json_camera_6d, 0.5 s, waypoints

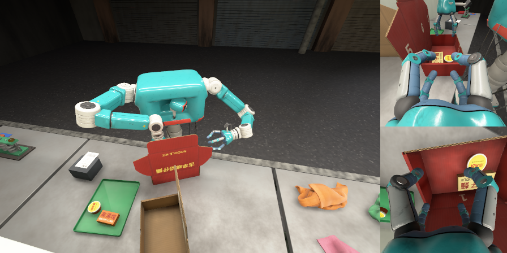R -162 153 947, 2 79 62, 78 37 -51, 97, tips 0 -55 123, 55 0 123, 0 55 123, -55 0 123. L 115 89 961, -95 31 -3, -31 -95 10, 44, tips 0 28 123, 29 0 123, 0 -29 123, -29 0 123. Base. Camera 1619, -1 -78 -62
{"right": {"position": [-0.162, 0.153, 0.947], "rotation": [0.627, -0.492, 0.604, 0.778, 0.373, -0.505], "gripper": 0.097, "thumb": [0.000, -0.055, 0.123], "index": [0.055, 0.000, 0.123], "middle": [0.000, 0.055, 0.123], "ring": [-0.055, 0.000, 0.123]}, "left": {"position": [0.115, 0.089, 0.961], "rotation": [-0.005, -0.104, -0.995, -0.310, -0.945, 0.100], "gripper": 0.044, "thumb": [0.000, 0.028, 0.123], "index": [0.029, 0.000, 0.123], "middle": [0.000, -0.029, 0.123], "ring": [-0.029, 0.000, 0.123]}, "base": [0.000, 0.000, 0.000]}

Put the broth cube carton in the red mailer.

{"right": {"position": [-0.315, 0.186, 0.907], "rotation": [0.774, -0.405, 0.487, 0.633, 0.466, -0.618], "gripper": 0.097, "thumb": [0.000, -0.055, 0.123], "index": [0.055, 0.000, 0.123], "middle": [0.000, 0.056, 0.123], "ring": [-0.055, 0.000, 0.123]}, "left": {"position": [0.115, 0.089, 0.961], "rotation": [-0.005, -0.104, -0.995, -0.310, -0.945, 0.101], "gripper": 0.043, "thumb": [0.000, 0.028, 0.123], "index": [0.028, 0.000, 0.123], "middle": [0.000, -0.028, 0.123], "ring": [-0.030, 0.000, 0.123]}, "base": [0.000, 0.000, 0.000]}
